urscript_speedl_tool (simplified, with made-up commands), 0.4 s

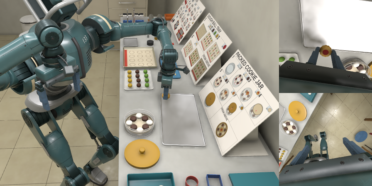R -233 490 630, 0 100 0, -60 0 -80, 110. L 139 746 986, 0 100 1, -17 1 -99, 39. Base. Camera 821, 1 60 80, 100 -1 0

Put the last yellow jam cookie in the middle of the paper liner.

right: speedl(in_tool([0.000, 0.000, 0.000, 0.00, 0.00, 0.00]), a=5)
right: rq_move(0)
left: speedl(in_tool([-0.121, 0.201, -0.055, -0.01, -0.01, -0.27]), a=5)
left: rq_move(170)
set_base([0.000, 0.000, 0.000])
